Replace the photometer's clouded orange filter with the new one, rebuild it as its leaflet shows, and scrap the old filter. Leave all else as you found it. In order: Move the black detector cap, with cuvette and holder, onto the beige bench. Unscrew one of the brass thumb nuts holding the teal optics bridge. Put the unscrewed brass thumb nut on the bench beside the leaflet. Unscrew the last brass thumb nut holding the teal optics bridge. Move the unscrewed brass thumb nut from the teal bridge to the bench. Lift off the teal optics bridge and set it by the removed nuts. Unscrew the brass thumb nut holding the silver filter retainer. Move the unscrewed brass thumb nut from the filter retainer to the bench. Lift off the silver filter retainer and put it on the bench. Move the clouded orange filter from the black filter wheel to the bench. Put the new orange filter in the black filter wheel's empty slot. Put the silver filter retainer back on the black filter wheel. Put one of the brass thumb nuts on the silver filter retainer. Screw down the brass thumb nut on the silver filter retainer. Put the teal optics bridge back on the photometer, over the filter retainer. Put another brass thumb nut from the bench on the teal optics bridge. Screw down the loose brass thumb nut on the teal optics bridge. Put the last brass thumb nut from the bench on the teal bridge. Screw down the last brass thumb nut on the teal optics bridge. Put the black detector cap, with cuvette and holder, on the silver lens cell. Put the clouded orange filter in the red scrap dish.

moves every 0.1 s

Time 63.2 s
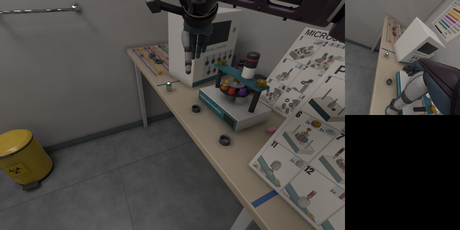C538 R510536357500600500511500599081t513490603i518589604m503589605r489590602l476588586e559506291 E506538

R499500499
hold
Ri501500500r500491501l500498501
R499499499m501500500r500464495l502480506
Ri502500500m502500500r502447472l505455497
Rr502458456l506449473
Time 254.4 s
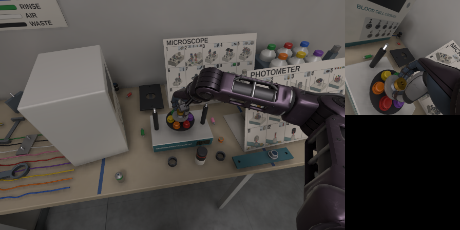C548 R507605355500600500445501584032t513517604i520562605m505562605r492534555l482533550e582564310 E488548

R511499494
R517499505
R514500513m500496499
R503500515i498493499m500498500
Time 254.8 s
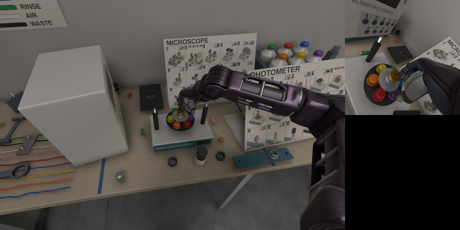C548 R512605358500600499445501583033t513517604i520563605m505562605r492534555l482533550e585563307 E488548

R486499511e487499510
R473499505i500499500e481499514
R470500495i500501500
R473500486
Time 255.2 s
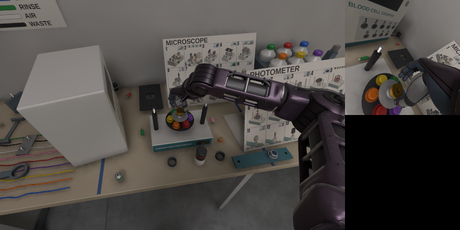C548 R503605358501600499445501583042t503507604i520561605m505561605r492534555l482533550e578563312 E488548

R481499482t511508501i500501500
R494499482t511513500
R511500487t503505500
R525500495t499501500
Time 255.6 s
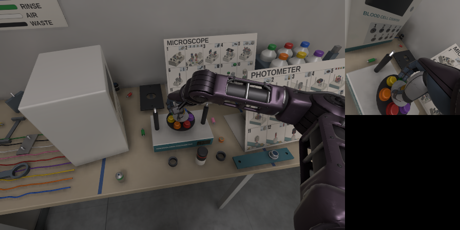C548 R504605352500600500445500584031t515518604i520562605m505561605r492534555l482533550e580564312 E488548

R529500503t498499500
R525500511m500499500
R517501515t499499500m499495499
R503500516i499494500
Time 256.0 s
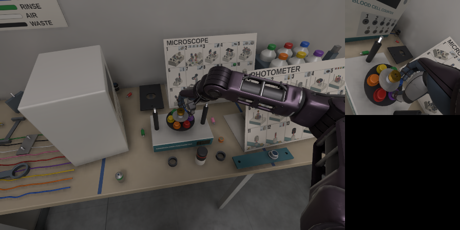C548 R512605357500600500445501583033t513517604i520563605m505562605r492534555l482533550e585563307 E488548

R487499512
R474499504i500499500
R470500495e482501512
R473499486t503502500e486499509
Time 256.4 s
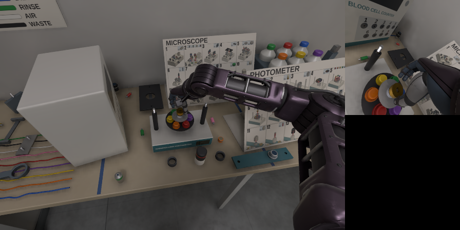C548 R504605359501600499445501584039t504510604i520561605m505562605r492534555l482533550e578564312 E488548

R480499481t510508500
R493500482t510513500
R511501487t503505500
R526499495t500501500
